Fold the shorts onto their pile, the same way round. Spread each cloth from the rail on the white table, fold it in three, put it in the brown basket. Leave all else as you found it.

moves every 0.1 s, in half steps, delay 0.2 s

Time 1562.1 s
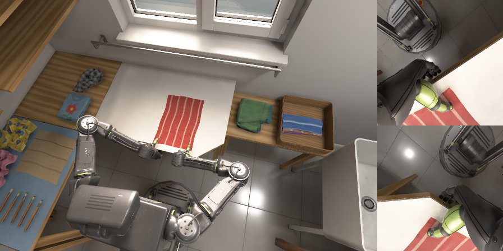C567 R476777318519561577485579441082t515497624i521594626m504594625r487595621l472596607e537716279 L427776332518562577515421560081t515502624i521406626m504406626r488405621l472405607e363693330

R496500484 L496498484
R496500482t500505501 L496498484t500496501
R496500482 L497500486t500496500
R496500484t500506501 L496500484
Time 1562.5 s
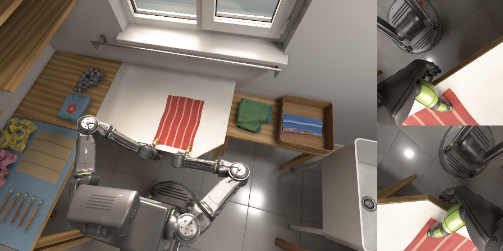C567 R476777316519561577485579441083t515497624i521594626m504594625r487595621l472596607e537717278 L426776330518562577515421560081t515502625i521406626m504406626r488405621l472405607e363693330

R496500484t500507500 L496500484t500496500
R494500482 L496500484
R496500482t501508500 L495500486t500495501
R496502484 L495500486
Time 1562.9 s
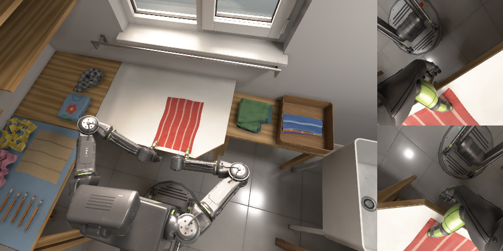C567 R475777313519561577485579441082t515497624i521594626m504594625r487595621l472596607e537718278 L426776327518561577515421560081t515502624i521406626m504406626r488405621l472405607e364694330

R496502484t501508501 L496500484
R496502482 L496500484
R496502482 L497500486t500494500
R496502482t501509501 L496500484
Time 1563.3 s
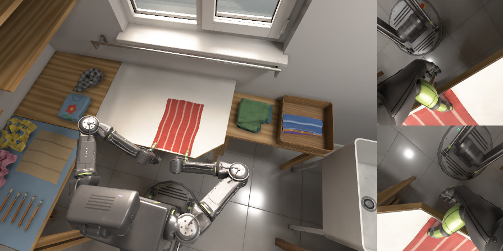C567 R474777310519561577485579441081t515498624i521594626m504594625r487595621l472596607e537718278 L425776324518561577515421560082t515502624i521406626m504406626r488405621l472405607e364694330

R494500482 L496500484t500493500
R494500482 L497500486
R496502482t500510502 L495500486
R496502484 L495500486
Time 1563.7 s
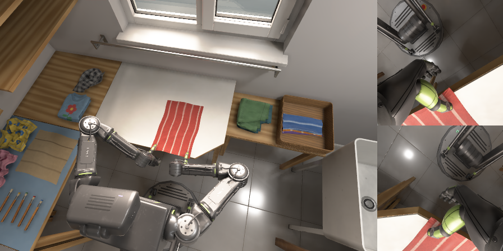C567 R474777306519561577485579441081t515498624i521594626m504594625r487595621l472596607e537719278 L425776321518561577515421559081t515502624i521406626m504406626r488405621l472405607e365695330

R497500488 L497500490
Rt501511501 Lt501493501
hold
R500502498t501511501
